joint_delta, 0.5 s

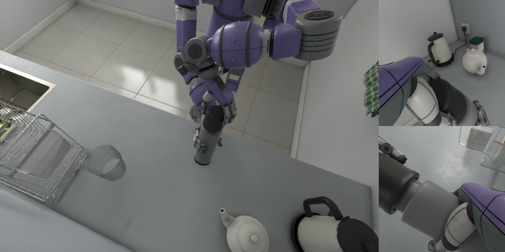R joints 35 -4 -62 60 78 64 31, 516 111 173, 73 61 31, 59 -79 17, 47, tips 15 12 125, 21 78 124, 5 70 125, -12 75 121. L joints 120 17 -111 107 77 -108 167, 463 89 283, 29 2 -96, -22 -97 -9, 65, tips 15 -8 124, 20 -87 125, 3 -88 125, -13 -82 122. Torso joints 522. Camera 814 129 835, -45 -16 -88, -38 92 2

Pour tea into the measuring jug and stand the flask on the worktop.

R497506507515508491481485t504548490i499471494m500485495r500491498 L646481447527624555494485t505440478i499540491m501521496r501510498
